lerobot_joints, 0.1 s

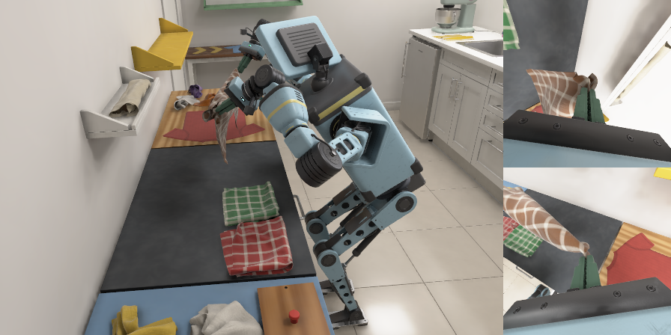R joints 137 66 -47 121 104 -94 21, 438 -269 1157, 59 37 -72, 61 -79 9, 2. L joints 135 60 -57 121 -96 78 -34, 521 222 1153, 75 -37 -55, 60 5 80, 3. Torso joints 303. Base. Camera 481 1492 1600, -4 -88 -46, -100 6 -4
{"right_j1.pos": 136.6, "right_j2.pos": 66.2, "right_j3.pos": -47.0, "right_j4.pos": 120.6, "right_j5.pos": 104.1, "right_j6.pos": -94.0, "right_j7.pos": 21.4, "right_grip.pos": 2, "left_j1.pos": 135.2, "left_j2.pos": 60.4, "left_j3.pos": -56.8, "left_j4.pos": 120.9, "left_j5.pos": -96.4, "left_j6.pos": 78.1, "left_j7.pos": -34.1, "left_grip.pos": 2, "t1.pos": 302.9, "forward.pos": 0.0, "left.pos": 0.0, "turn_left.pos": 0.0}

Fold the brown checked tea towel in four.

{"right_j1.pos": 137.1, "right_j2.pos": 67.9, "right_j3.pos": -48.1, "right_j4.pos": 122.1, "right_j5.pos": 103.0, "right_j6.pos": -91.4, "right_j7.pos": 20.5, "right_grip.pos": 4, "left_j1.pos": 134.6, "left_j2.pos": 62.0, "left_j3.pos": -57.3, "left_j4.pos": 123.8, "left_j5.pos": -100.3, "left_j6.pos": 75.2, "left_j7.pos": -34.0, "left_grip.pos": 0, "t1.pos": 303.5, "forward.pos": 0.0, "left.pos": -0.1, "turn_left.pos": 0.0}
